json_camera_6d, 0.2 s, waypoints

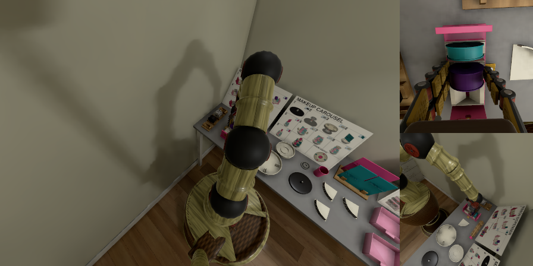R 247 -52 1078, 0 56 83, 72 58 -39, 56. Base. Camera 932, 0 -55 -83
{"arm": {"position": [0.247, -0.052, 1.078], "rotation": [0.694, -0.597, 0.402, 0.720, 0.576, -0.386], "gripper": 0.056}, "base": [0.000, 0.000, 0.000]}

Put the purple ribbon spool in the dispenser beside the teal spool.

{"arm": {"position": [0.247, -0.050, 1.081], "rotation": [0.694, -0.598, 0.401, 0.720, 0.577, -0.385], "gripper": 0.053}, "base": [0.000, 0.000, 0.000]}
